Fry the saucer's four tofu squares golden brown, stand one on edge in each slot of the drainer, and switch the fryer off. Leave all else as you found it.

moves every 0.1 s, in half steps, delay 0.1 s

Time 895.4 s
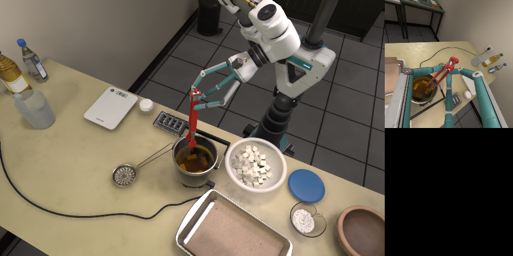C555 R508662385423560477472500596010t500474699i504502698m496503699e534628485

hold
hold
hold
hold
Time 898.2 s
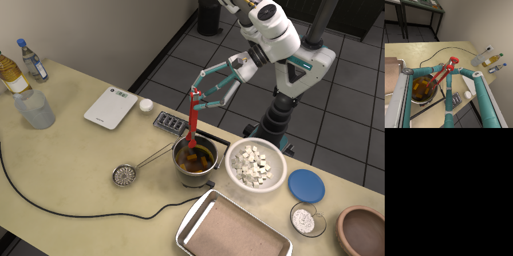C555 R508662385423560477472500596010t500474699i504502698m496503699e534628485

hold
hold
hold
hold
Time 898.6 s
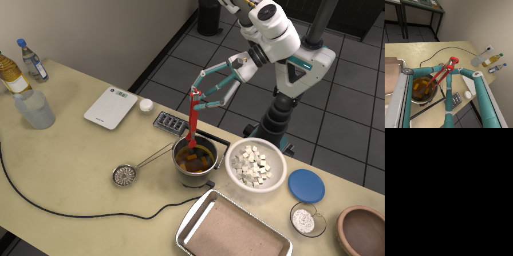C555 R508662385423560477472500596010t500474699i504502698m496503699e534628485

hold
hold
hold
hold
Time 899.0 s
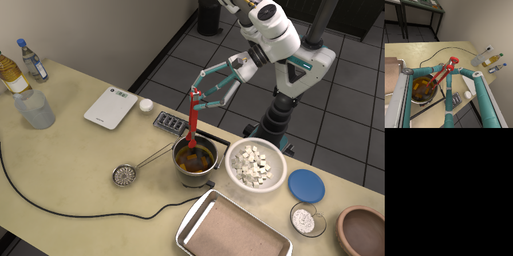C555 R508662385423560477472500596010t500474699i504502698m496503699e534628485

hold
hold
hold
hold
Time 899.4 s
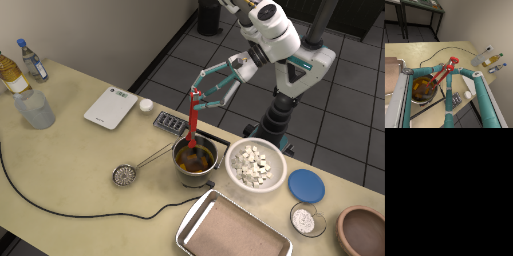C555 R508662385423560477472500596010t500474699i504502698m496503699e534628485

hold
hold
hold
hold
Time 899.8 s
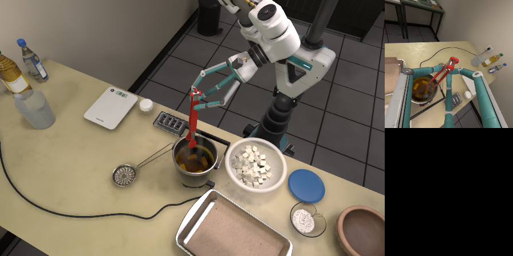C555 R508662385423560477472500596010t500474699i504502698m496503699e534628485

hold
hold
hold
hold
